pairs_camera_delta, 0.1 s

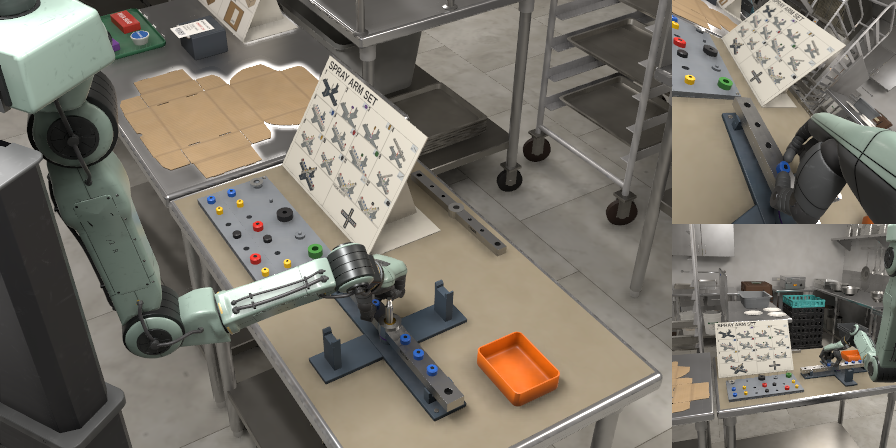R 81 163 1748, 8 74 67, 45 -62 64, 7, tips 22 38 128, 24 73 130, 8 54 75, -13 52 67. Base. Camera 1265, -4 -78 -62

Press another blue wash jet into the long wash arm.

position x=-3 y=-10 z=-3 grip=+4 thumb thumb_x=+0 thumb_y=-4 thumb_z=+1 index index_x=+0 index_y=+3 index_z=+0 middle middle_x=+0 middle_y=-1 middle_z=+1 ring ring_x=+0 ring_y=-1 ring_z=+1 | base forward=+0 left=+0 turn_left=+0.0
